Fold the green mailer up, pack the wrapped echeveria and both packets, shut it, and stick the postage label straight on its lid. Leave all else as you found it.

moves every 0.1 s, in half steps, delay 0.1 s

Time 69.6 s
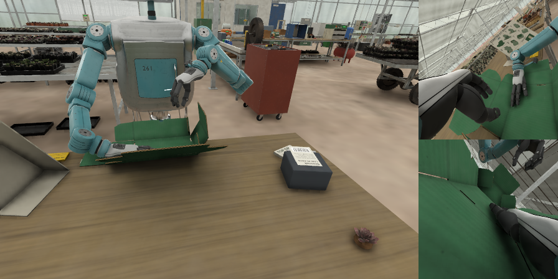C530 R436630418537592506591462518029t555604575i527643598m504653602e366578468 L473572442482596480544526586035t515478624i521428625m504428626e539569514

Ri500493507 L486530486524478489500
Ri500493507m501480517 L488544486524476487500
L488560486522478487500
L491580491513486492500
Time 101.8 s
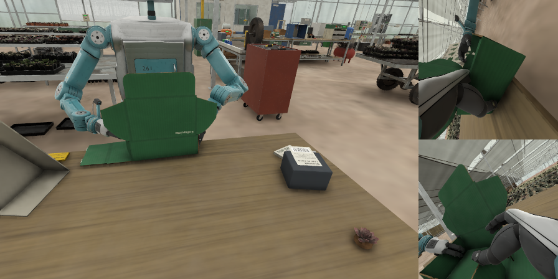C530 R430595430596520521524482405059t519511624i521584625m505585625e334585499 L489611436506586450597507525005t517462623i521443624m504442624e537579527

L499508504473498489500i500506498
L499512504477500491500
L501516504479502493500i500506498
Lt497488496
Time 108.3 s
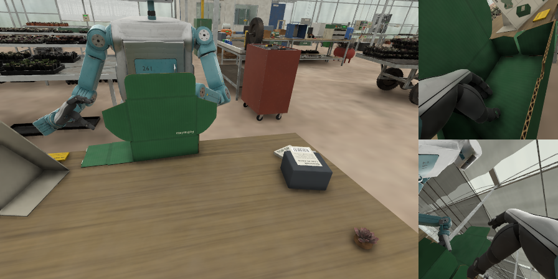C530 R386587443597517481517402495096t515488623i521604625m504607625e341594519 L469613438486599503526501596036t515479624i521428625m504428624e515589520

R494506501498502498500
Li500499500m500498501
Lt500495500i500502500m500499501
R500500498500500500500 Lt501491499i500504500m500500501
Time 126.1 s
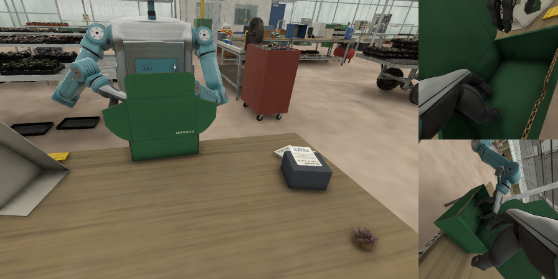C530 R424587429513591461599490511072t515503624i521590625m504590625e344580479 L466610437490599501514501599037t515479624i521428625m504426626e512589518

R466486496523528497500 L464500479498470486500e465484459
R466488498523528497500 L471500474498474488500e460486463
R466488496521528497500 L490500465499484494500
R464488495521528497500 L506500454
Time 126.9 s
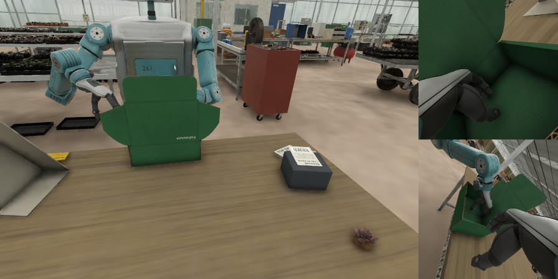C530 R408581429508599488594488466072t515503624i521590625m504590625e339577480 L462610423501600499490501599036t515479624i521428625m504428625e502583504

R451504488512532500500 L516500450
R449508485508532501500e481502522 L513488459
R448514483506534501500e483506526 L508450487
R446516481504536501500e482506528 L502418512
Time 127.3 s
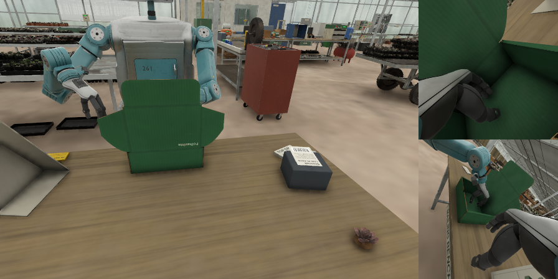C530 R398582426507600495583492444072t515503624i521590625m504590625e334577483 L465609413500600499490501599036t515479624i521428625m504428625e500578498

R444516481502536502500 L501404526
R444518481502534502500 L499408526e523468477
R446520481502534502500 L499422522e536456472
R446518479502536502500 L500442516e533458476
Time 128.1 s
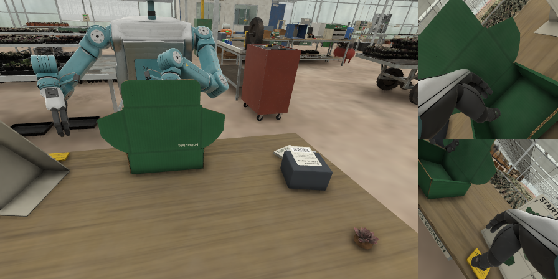C530 R374589418503600497544496410072t515503624i521590625m504590625e328579493 L465583419500600498490502599036t515479624i521428625m504428625e508567492

R450532478502532502500
R458540479502528502500
R478542483
R495536489
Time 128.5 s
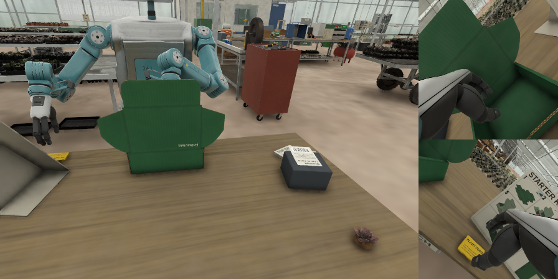C530 R364596414501600498522498402072t515503624i521590625m504590625e329580496 L465583419500600498490502599036t515479624i521428625m504428625e508567491

R501520496
R500506498
R500500500500502500500
R502500500
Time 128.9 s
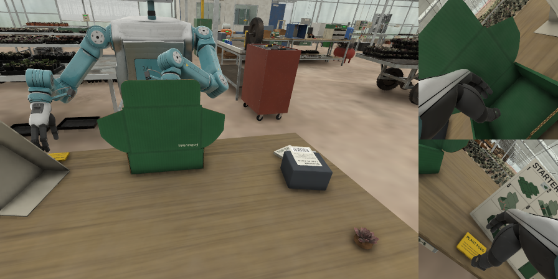C530 R363601412501600498520498402072t515503624i521590625m504590625e329581497 L465583419500600498490502599036t515479624i521428625m504428625e508567491

R502500500500500500500
L506498501t500504500i500496500m500496500
L530496506500498500500t500510500i500490500m500490500e538488503
L557496513500496500500t500515500i500486500m500485500e571476509
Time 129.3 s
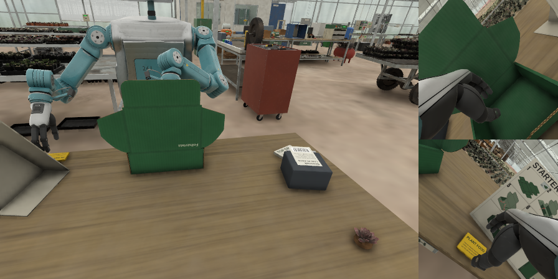C530 R363601412501600498520498402072t515503624i521590625m504590625e330581497 L465583419500600498490502599037t515479624i521427625m504427625e508567492

L582494519502496500500t500517500i500483500m500483500e584478523
L596494522502496500500t500514500i500487500m500487500e576490534
L600492525502494500500e569498541
L602494525502494500500e565498545
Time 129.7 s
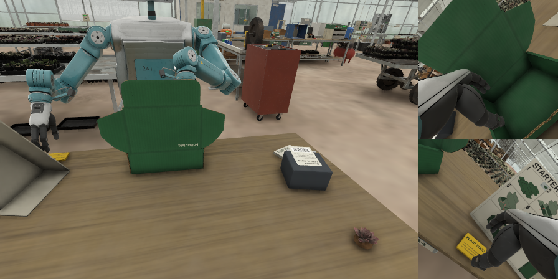C530 R363600412501600498520498402072t515503624i521590625m504590625e330581497 L481581422501600499487501599074t515497625i521409625m504409625e524564496

L602494523502494500500e563494546
L602496523502492500500
L602500521502490500500
L602506519500490500500
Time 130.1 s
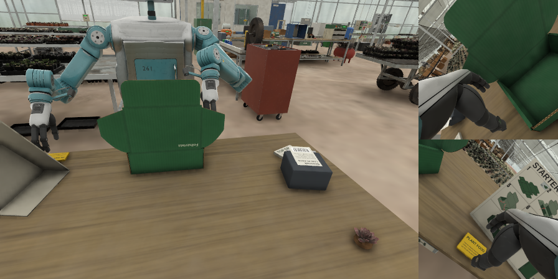C530 R363601412501600498520498402072t515503624i521590625m504590625e330581497 L503580428500600500482500598080t515501625i521406625m504406625e537563506

L603508517500488500500
L601512517500484500500e532502548
L601514517500482500500
L601516517500482498500
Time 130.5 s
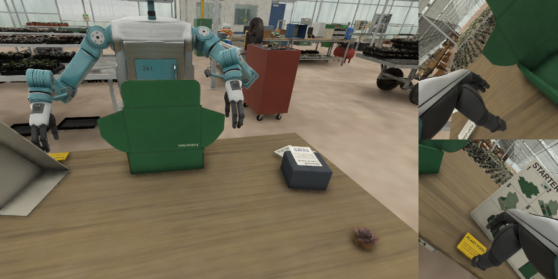C530 R363601412501600498520498402072t515503624i521590625m504590625e330581497 L524582431500600500473500596080t515501625i521406625m504406625e546562516

L603516517498482498500
L603518517498482500500
L601516515500482500500
L601516515500482498500
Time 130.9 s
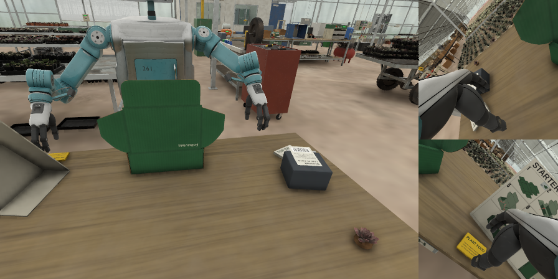C530 R363601412501600498520498402072t515503624i521590625m504590625e330581497 L546585435500600499461501592080t515501625i521406625m504406625e552561526

L601516517498484498500
L601518517498484500500
L595520510500484500500
L583528500500484498500
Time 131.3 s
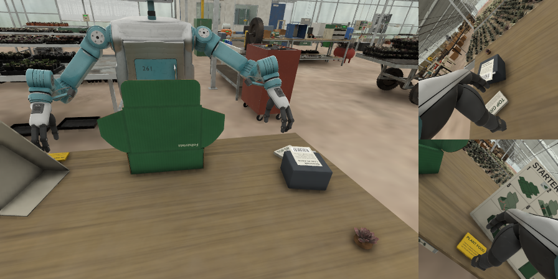C530 R363601412501600498520498402072t515503624i521590625m504590625e330581497 L568589438500600499450501587080t515501625i521406625m504406625e555559531

L557542483
L532550472498496498500
L514546470
L505534474
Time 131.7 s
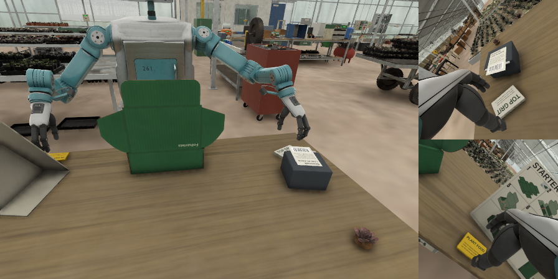C530 R363601412501600498520498402072t515503624i521590625m504590625e330581497 L581597436500600499444501583080t515501625i521406625m504406625e553560527

L502516486
L501506496500500500500
hold
hold
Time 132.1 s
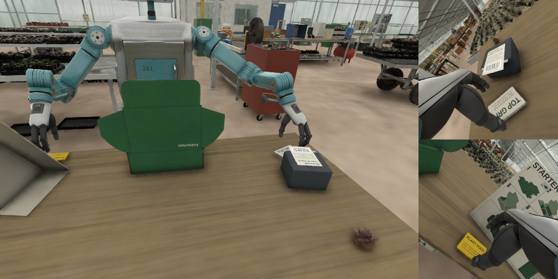C530 R363601412501600498520498402072t515503624i521590625m504590625e330581497 L582601432501600499443502582080t515501625i521406625m504406625e551561524

R500520500 L500518500
R500542500 L500538500
R502554500 L500550500
R502552500 L498548498
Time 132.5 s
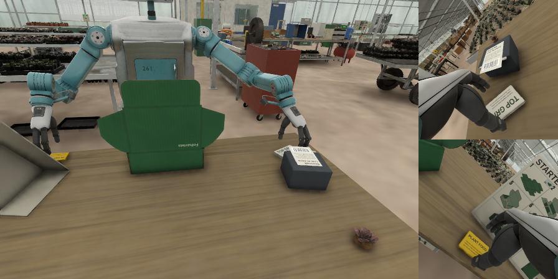C530 R363605412501600498520498402072t515503624i521590625m504590625e330583498 L582605433501600499443501582080t515501625i521406625m504406625e550562524

R502542500 L500540500
R500528500 L500528500
R500514500
hold
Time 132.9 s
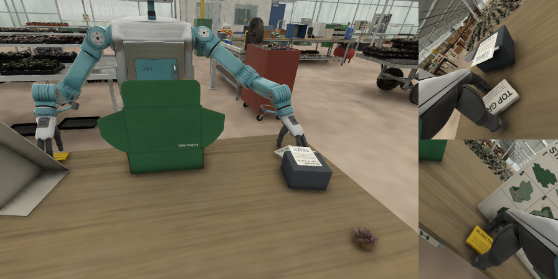C530 R363614412501600498520498402072t515503624i521590625m504590625e332585501 L582614432501600499443502582080t515501625i521406625m504406625e548565523

hold
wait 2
R500500502
R500498502
hold
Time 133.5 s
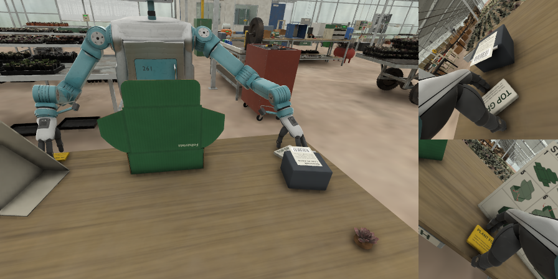C530 R363614412501600498520498402072t515503624i521590625m504591625e332585502 L582614432501600499443502582080t515501625i521406625m504406625e548565523

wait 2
Rt500506500i500494500m500495500 Lt500496500i500505500m500505500
hold
Rt500506500i500494500m500495500 Lt500496500i500505500m500505500
Rt500505500i500494500m500495500 L500502500t500496500i500505500m500505500
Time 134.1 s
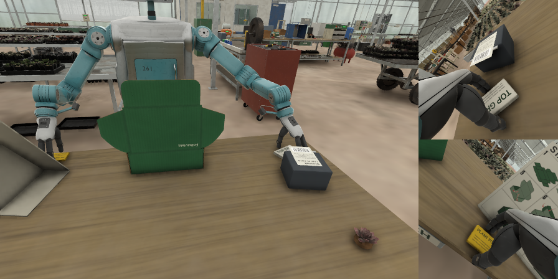C530 R363614412501600498520498402064t515507624i521586625m504587625e332585502 L582614432501600499443502582074t515499625i521410625m504409625e548565523

Rt500505500i500495500m500495500 Lt500496500i500505500m500505500
Ri500495500m500495500 Lt500496500i500505500m500505500
Rt500504500i500495500m500495500 Lt500496500i500505500m500505500
Rt500504500i500495500m500495500 Lt500495500i500505500m500505500
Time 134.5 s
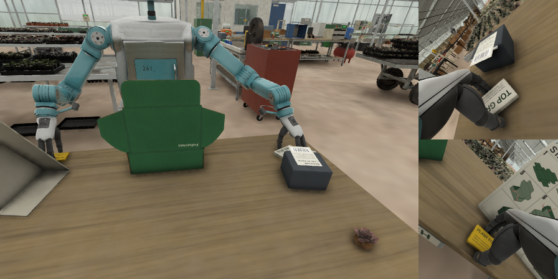C530 R363614413501600498520498402053t516513624i521580625m504581625e332585502 L582614432501600499443501582066t515496624i521415625m504415625e548565523

Rt500504500i500495500m500495500 Li500505500m500505500
Rt500499500i500501500m500495500 Lt500495500i500505500m500505500
Ri500501500m500495500 Lt500495500i500505500m500505500
Rt500505500i500497500m500499500 Lt500495500i500505500m500505500
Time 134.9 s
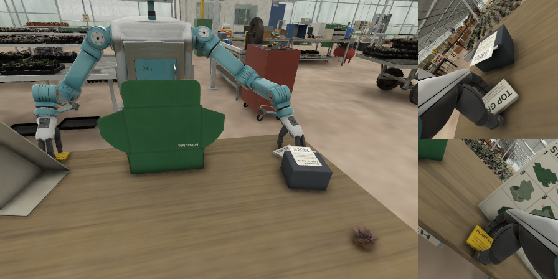C530 R363614412501600498520498402048t515514624i521576625m504576626e332585502 L582614432501600499443501582058t515493624i521421625m504421626e548565523

Rt500512499i500493499m500499499 Lt500495500i500505500m500505500
Rt500516498i500491499m500498499 Lt500499500i501500500m500506500
Rm500496499 Lt501495500i500502499m500501499
Rt501514498i499491499m500494499 Lt501489500i500505499m500502499
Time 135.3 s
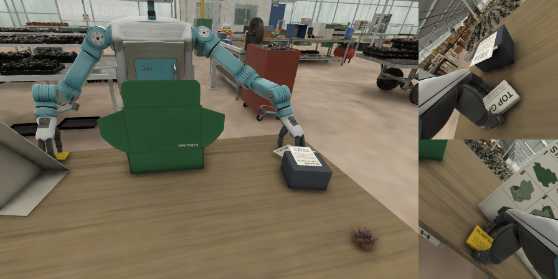C530 R363614412501600498520498402046t515515624i521575625m504576625e332585502 L582614432501600499443502582052t515492624i521425626m504425626e548565523

Lt501484499i500508499m500503499
Lm500504499
Lt501484499i500508499m500505499
Li499509499m500506499
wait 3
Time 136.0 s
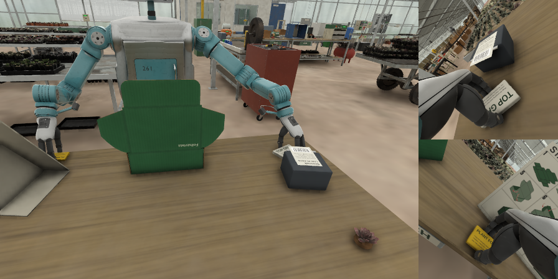C530 R363614413501600498520498402045t515515624i521575626m504576626e332585502 L582614432501600499443501582050t515491624i521426625m504425626e548565523

hold
R500492500 L502492500
R500480500 L500480502
R508464501 L491460511
R520456505 L477448521
R535454507500492500500 L461442533500502500500e526486546
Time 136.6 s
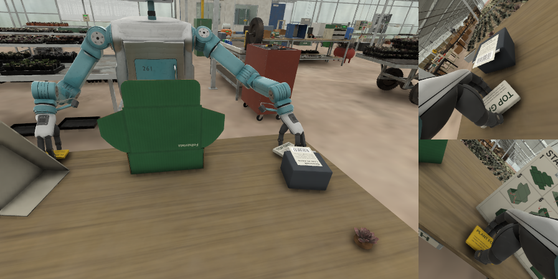C530 R364610412501600498520498402045t515515624i521575626m504576626e331584500 L581610433501600498443502582050t515491624i521426626m504425626e549564525

R550456506500486500500 L443446539500506500500
R554462503500478500500 L422454526502516500500
R555468499502470500500 L407464504502526500500
R551472496502466500500 L397470489502534502500
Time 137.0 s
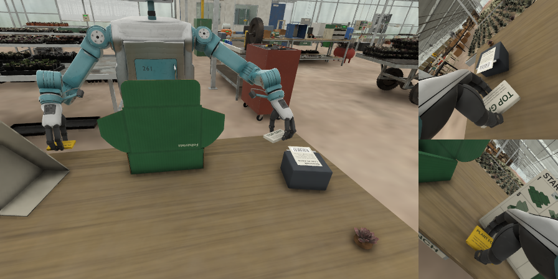C530 R373601414501600498529498404045t515515624i521575626m504576626e332583495 L569599440501600498448502585050t515490624i521426626m504425626e554562534

R549474496500466500500 L394474480502536502500
R549474498500466500500 L394476478502538500500
R551474496502464500500 L394478478502538502500
R551472496502464500500 L396478479502536502500
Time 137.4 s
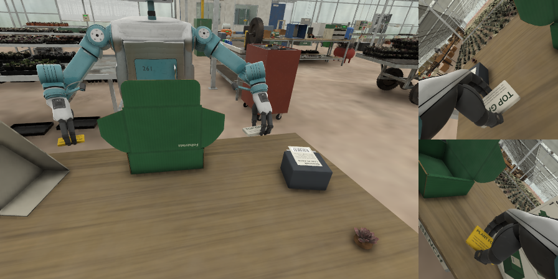C530 R384595413500600498552499414045t515515624i521575626m504576626e335580487 L547593437501600499471501596050t515490624i521426626m504425626e552563530

R551472496500466500500 L396478479500536502500
R549474498500466498500 L394476480500538500500
R549474498500468498500 L394476480500538500500
R541478497500472500500 L394476478502536502500
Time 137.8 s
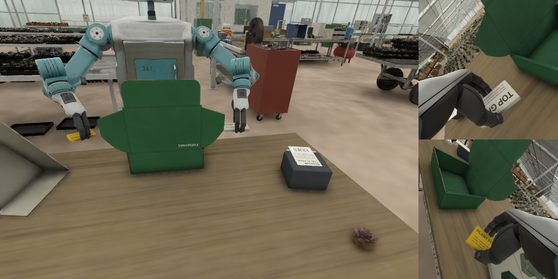C530 R395589412500600499572499431045t515515624i521575626m504576626e339576478 L525588432501600499498501600050t515490624i521426626m504425626e548564521

R533482498502478500500 L396478479502536502500t500485499
R518490498 L396482477500536500500
R506496499500496500500 L396484475500538500500
L399488473500538502500
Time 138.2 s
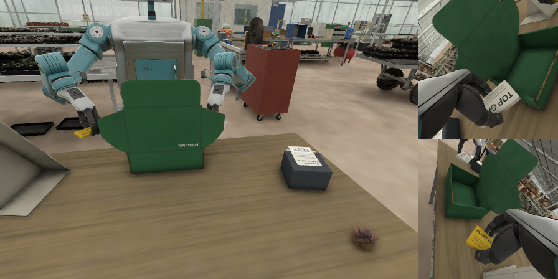C530 R402585412500600500582500443045t515515624i521575626m504576626e343574472 L503584428500600500525500597050t515491624i521426626m504425626e540564510

L401492471500538502500
L403496471500536500500
L405496470500536500500
L405498468500538502500
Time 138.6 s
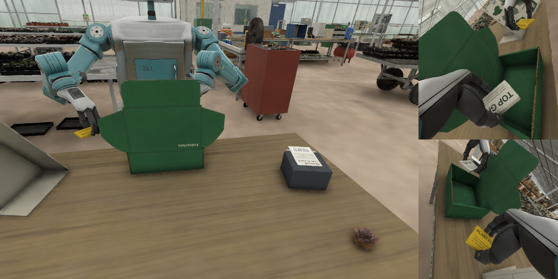C530 R402585412500600500582500443045t515515624i521575626m504576626e343574472 L481582422500600500550499586050t514491624i521426626m504425626e529562498

L405502468500538502500
L411514471498534500500
L421532474498530500500
L448558483498520502500
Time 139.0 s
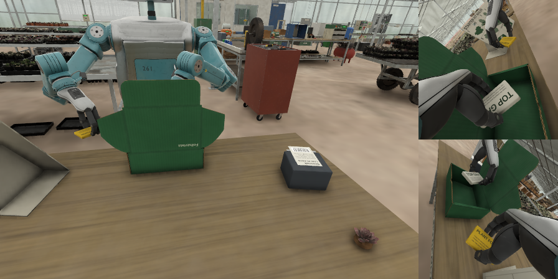C530 R402585412500600500582500443045t515515624i521575626m504576626e343574472 L464582416500600501570499572050t514491624i521426626m504425626e515558488

L477580493
L496592499500502500500
L500592500
L500578500
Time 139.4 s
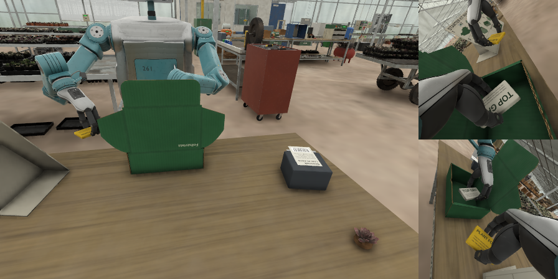C530 R402585412500600500582500443045t515515624i521575626m504576626e343574472 L454598413500600500578500562050t514491624i521426626m504425626e507562488

L500558500
L502538500
L500524500
L500512500
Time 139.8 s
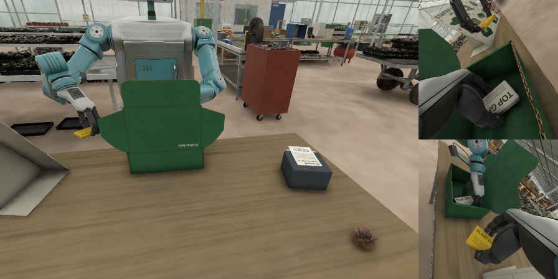C530 R402585412500600500582500443045t515515624i521575626m504576626e343574472 L454612413500600500578500562050t514491624i521426626m504425626e505567490

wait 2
Lt500492499i500504499m500502499
Lt500501500i500501500m500501500
Li500499500m500499500
L500502500t500501500i500498500m500498500
Lt500501500i500497500m500497500
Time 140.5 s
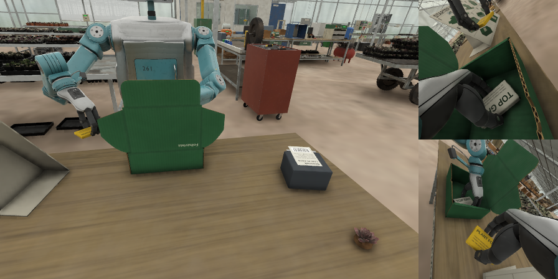C530 R402585412500600500582500443045t515515624i521575626m504576626e343574472 L454613413500600500578500562054t514493624i521425625m504424625e505567490

Lt500502500i500496500m500496500
L500502500t500507500i500486500m500486500
Lt501510500i500478499m500479499
Lt501507500i500478499m501479499
Lt500501500i500488499m501485499
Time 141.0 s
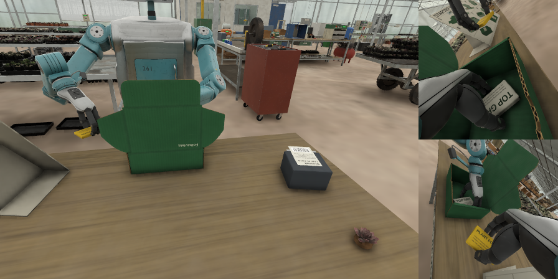C530 R402585412500600500582500443045t515515624i521575626m504576626e343574472 L454613413500600500578500562078t515501624i521408625m504409625e505567490

Lt500497500i500501500m501492499
Li500506501m500497500
L500494500t500496500m500502501
L500486500t500491501i500506501m499508501
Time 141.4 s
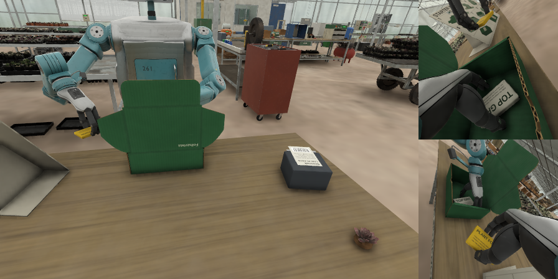C530 R402585412500600500582500443045t515515624i521575626m504576626e343574472 L454613413500600500578500562083t515500624i521405625m505398624e505567490

L500470500t501486501i500509501m500510501e511486495
L500456500m500509500e513480492
L500436500t500507499i500497499m500502500
L500416500
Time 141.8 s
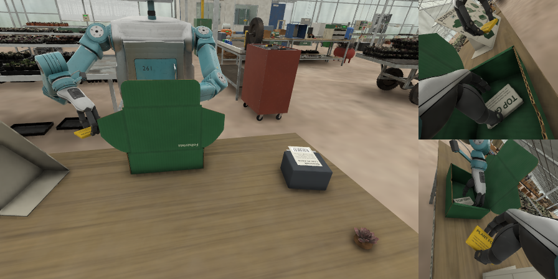C530 R402585412500600500582500443045t515515624i521575626m504576626e343573472 L454606413500600500578500562061t516487625i521414626m504409625e507565489

L500410500
L500422500
L502436502t500501500
L507444509500498500500
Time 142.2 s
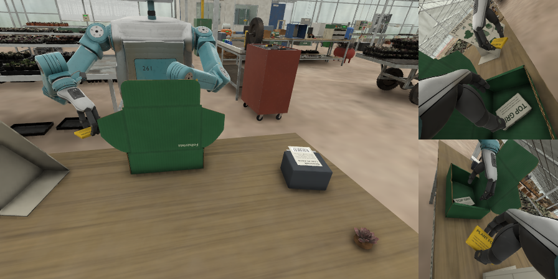C530 R402585412500600500582500443045t515515624i521575626m504576626e343573472 L454589413500600500578500562077t515499624i521407625m504407625e509559486

L523450525500494500500
L544454548500488500500
R514500502500498500500 L558458564502484500500
R538498503500494500500 L564462571502484500500
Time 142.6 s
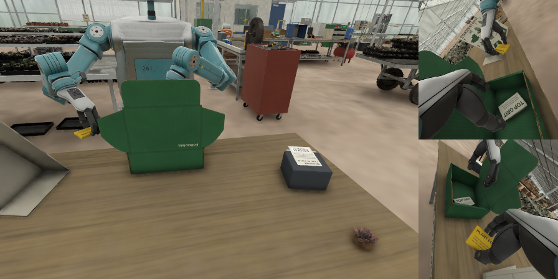C530 R402585412500600500582500443045t515515624i521575626m504576626e343573472 L461578420500600499574500567077t515499624i521407625m504407625e516557488

R566496504500490500500e547506480 L564464571502484500500
R590496507500486500500 L563466573502484500500
R602494509500484500500 L563466573502484500500
R604494507500484500500 L564464571502484500500
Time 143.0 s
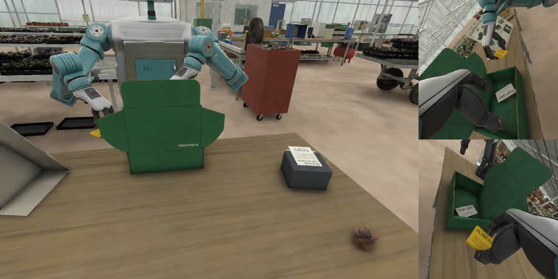C530 R417585413500600500587500450045t515515624i521575626m504576626e352574468 L474570435500600499565500576077t515499624i521407625m504407625e530560497

R602494507498484500500 L564464571502484500500
R604494507498482500500 L564464571502484500500
R602498507500482498500 L558468566502484500500
R600504509500484498500 L547474554502486500500
